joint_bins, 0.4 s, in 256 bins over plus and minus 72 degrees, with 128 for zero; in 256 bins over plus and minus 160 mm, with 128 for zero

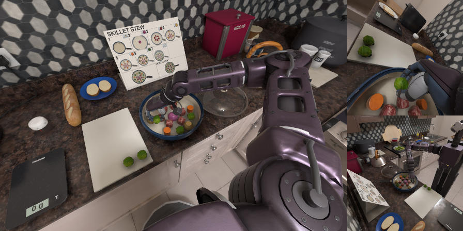R joints 94 62 -111 117 83 -37 1, 450 -148 85, 0 0 -100, 58 82 0, 26, tips 12 19 104, 20 57 106, 6 58 105, -8 36 47, -18 35 43. Torso joints 730. Base. Camera 116 -40 541, 54 -30 -79, -50 -87 0

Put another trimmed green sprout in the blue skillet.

117 124 126 123 117 136 131 35 128 128 128 128 128 128 128 128 128 128 128 128 128 128 128 128 128 128 128
